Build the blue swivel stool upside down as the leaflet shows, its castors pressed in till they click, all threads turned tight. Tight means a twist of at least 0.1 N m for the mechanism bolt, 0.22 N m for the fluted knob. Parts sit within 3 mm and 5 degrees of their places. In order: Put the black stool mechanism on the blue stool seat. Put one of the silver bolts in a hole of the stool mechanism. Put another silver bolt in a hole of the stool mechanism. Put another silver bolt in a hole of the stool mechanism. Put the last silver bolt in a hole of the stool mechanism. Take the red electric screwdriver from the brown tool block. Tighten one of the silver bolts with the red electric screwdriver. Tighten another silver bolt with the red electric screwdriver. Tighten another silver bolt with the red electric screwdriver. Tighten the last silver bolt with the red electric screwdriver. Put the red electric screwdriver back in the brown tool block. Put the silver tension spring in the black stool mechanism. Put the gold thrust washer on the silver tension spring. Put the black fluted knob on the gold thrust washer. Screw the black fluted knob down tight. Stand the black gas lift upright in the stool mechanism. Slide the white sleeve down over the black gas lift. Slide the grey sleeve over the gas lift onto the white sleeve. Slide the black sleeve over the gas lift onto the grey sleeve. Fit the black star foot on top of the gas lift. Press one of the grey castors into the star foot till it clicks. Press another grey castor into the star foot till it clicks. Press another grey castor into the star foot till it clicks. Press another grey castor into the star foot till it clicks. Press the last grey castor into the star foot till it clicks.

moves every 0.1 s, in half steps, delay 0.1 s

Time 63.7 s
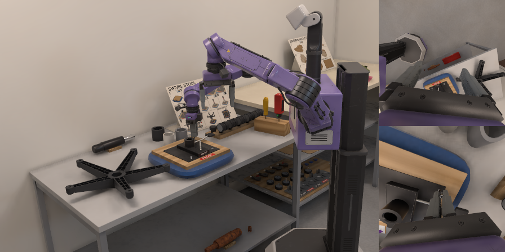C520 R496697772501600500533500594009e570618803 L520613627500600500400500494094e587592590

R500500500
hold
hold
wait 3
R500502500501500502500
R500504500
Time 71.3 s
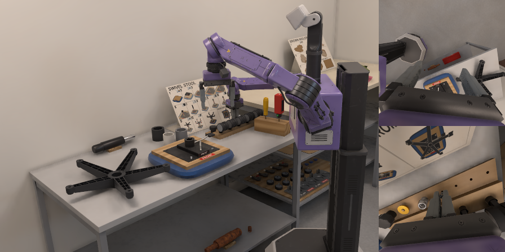C520 R557709861500600500590500543009e637649835 L520613628500600500400500494094e587592590

R474392442
R468400424
R461410414499498498500
R457422405
R455432400
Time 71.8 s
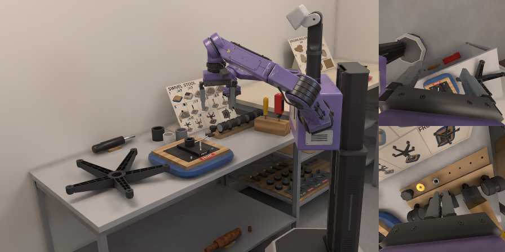C520 R552689851500600501590500543009e634642836 L520613628500600500400500494094e587592590

R455442395
R455450395498498501500
R462462410
R469474431
R482486460
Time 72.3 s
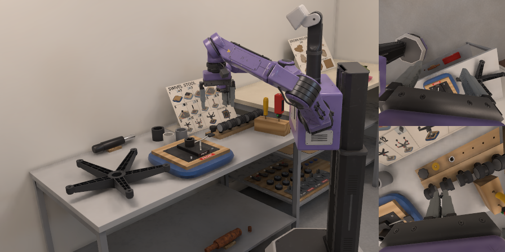C520 R542674828501600501589499545009e625629836 L520613627500600500400500494094e587592590

R490494483
hold
R500500500
hold
B500500501
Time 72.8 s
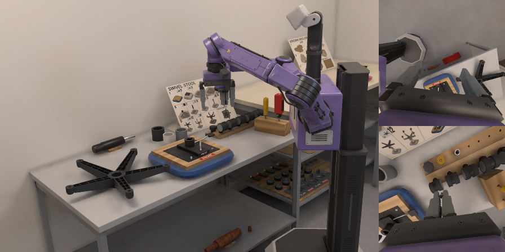C520 R540673823500600500589500545009e622625836 L520613628500600500400500494094e587592590

B500500506
B500500517
B500500530
R498498496 L500500496 B500500542
B500500552
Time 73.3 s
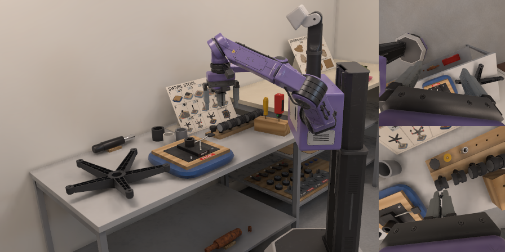C520 R533673817500600500587500550009e617625835 L525613621500600500401500488094e592592588

B500500562
R497500499 L501500497 B500500570
B500500575
B500500579
L502500500 B500500581
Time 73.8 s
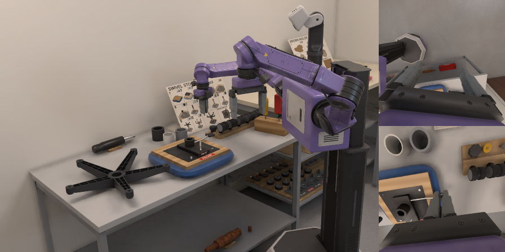C520 R508673788500600500572500569009e587625826 L547613596500600500406500465094e619592581

B500500582
B500500580
B500500577
B500500571
B500500563
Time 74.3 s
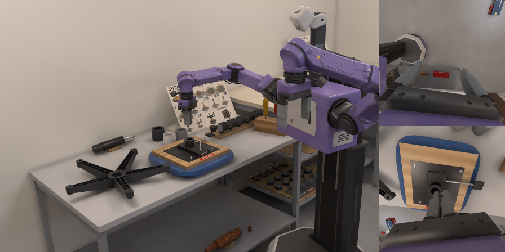C520 R489673748500600500550499587009e553625806 L581613574500600500420500440094e654592580

B500500554
B500500544
R501500502 B500500532
L498500501 B500500520
R501500504
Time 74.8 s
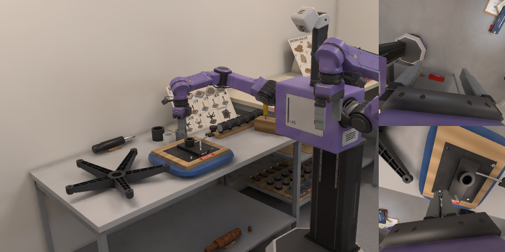C520 R483673722500600501535499594009e535625789 L602613566500600500431500427094e676592584

L495498502 B506500501
B516500499
B527500500
L494506494 B537500500
B546500500
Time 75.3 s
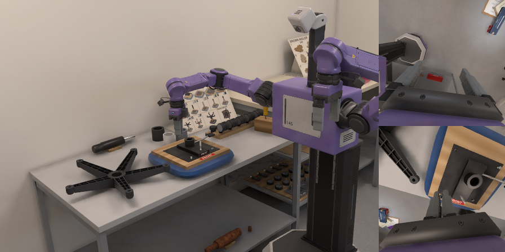C520 R477672717500600500534500594009e530625784 L597613562500600500432499427094e673592582

L499502497 B555500500
B561500501
B566500501
B569500501
B572500501
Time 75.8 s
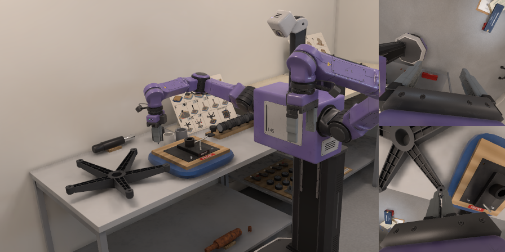C520 R456673701500600500534500594009e507625767 L576613545500600500432500427094e650592565

B572500501
B569500501
B565500501
B560500501
B554500501
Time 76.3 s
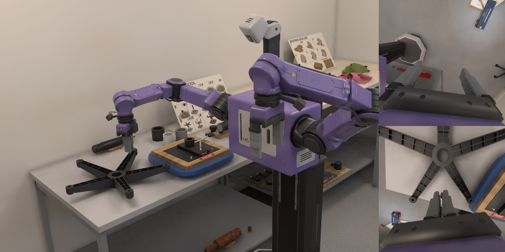C520 R427673678500600500534499594009e478625745 L547613523500600500432500427094e622592543

B546500501
B537500501
B526500500
B515500500
B505500499
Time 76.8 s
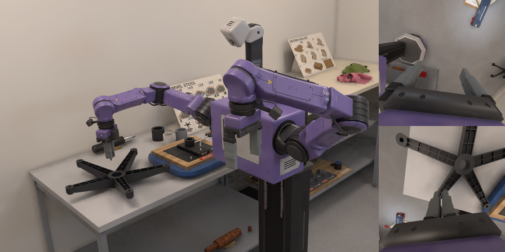C520 R408673664500600501534499594009e460625731 L529614509500600500432500426094e605592530

B500500495
B499500487
B500500477
R497502501 L496500501 B500500469
L496500501 B499500462
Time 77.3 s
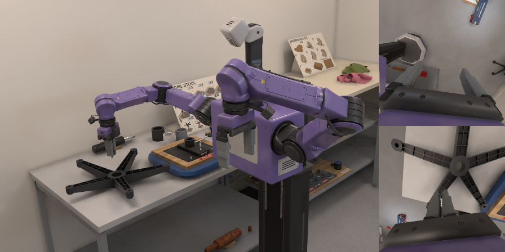C520 R409672671500600500538500593009e462625734 L524613511500600500429500429094e600592528

R501500504 B499500455
B499500448
L500500502 B499500441
B499500435
R500500502 L498500502 B499500430
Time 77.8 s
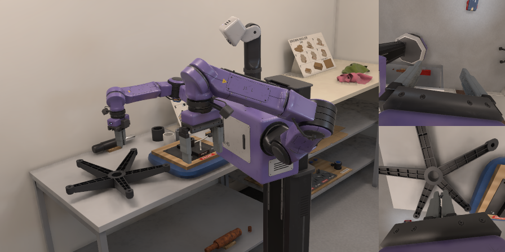C520 R416673695500600500552500586009e479626750 L503613519500600500419500441094e580592524

R502500502 B499500425
B498500421
B498500418
B498500416
B499500413
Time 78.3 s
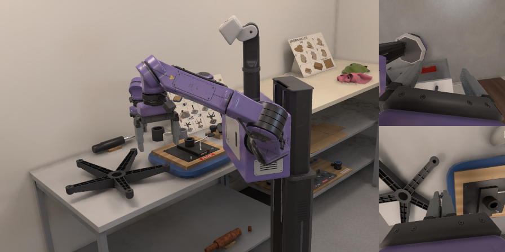C520 R439673738500600500575500566009e511626770 L469613544500600500405500468094e547592524

B499500412
B499500411
B498500412
B498500413
B498500416
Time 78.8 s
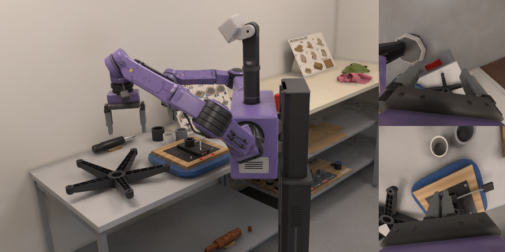C520 R470673770500600500591500542009e553626780 L445613575500600500400500496094e511592536

L500500500 B499500418
B499500422
L500500500 B499500426
B498500431
B499500436
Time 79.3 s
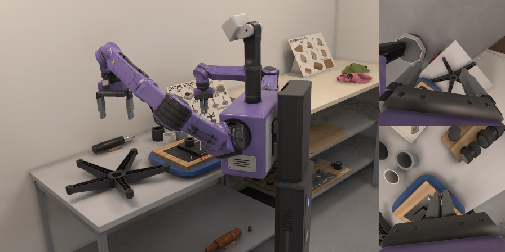C520 R514673793500600500599500512009e593626778 L430613616500600500404500527094e483592556

B499500443
B499500450
R497500500 B499500457
L500500497 B499500463
B499500471
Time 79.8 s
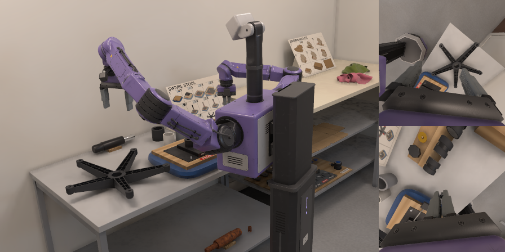C520 R543673800500600500600500494009e619626770 L428613641500600500411500545094e468592574

R498500499 L499500497 B500500479
B500500488
R496500500 L498500496
hold
R498498499
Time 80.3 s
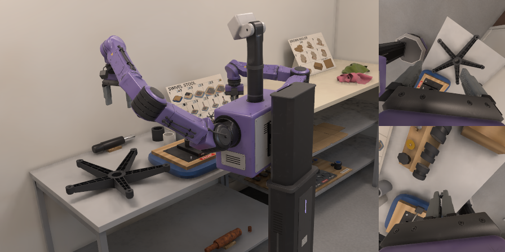C520 R552673801500600500599500488009e628626766 L428613649500600500413500550094e464592581

hold
L502500501
hold
hold
hold
R483502489
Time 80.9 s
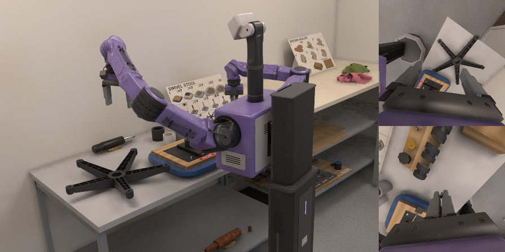C520 R551673801500600500599500488009e627625766 L428613648500600500413500549094e464592580

R463504476
R434508458
R412510441
R396514432500498500500
R390516427
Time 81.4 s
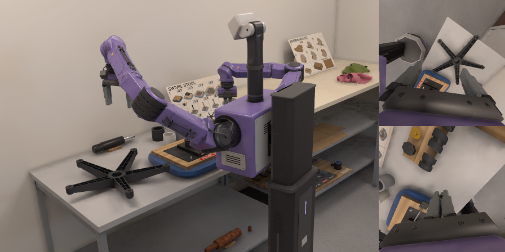C520 R540674794501600500599499488009e621620768 L428613648500600500413500549094e464592580

R390516427499498502500
R388518426
R388518426501498503500
R388518426501498503500
R388520426
